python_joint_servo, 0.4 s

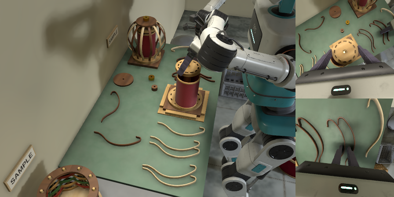R joints 97 76 -124 128 -106 68 71, 318 -325 15, 0 0 -100, -28 -96 0, 21. L joints 115 22 -99 124 -92 70 -106, 379 -2 214, 32 -19 -93, -50 -87 0, 106. Torso joints 366. Base. Camera 412 1019 958, 10 -73 -68, -99 -13 -1
right.servo_j([1.697, 1.328, -2.158, 2.232, -1.845, 1.193, 1.231])
right.gripper.move(0.021)
left.servo_j([2.009, 0.388, -1.736, 2.171, -1.602, 1.230, -1.845])
left.gripper.move(0.106)
torso.move(0.366)
base.move(0.000, 0.000, 0.000)

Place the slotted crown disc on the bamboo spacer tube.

right.servo_j([1.697, 1.328, -2.158, 2.231, -1.845, 1.193, 1.230])
left.servo_j([2.006, 0.385, -1.740, 2.175, -1.611, 1.228, -1.838])
left.gripper.move(0.128)
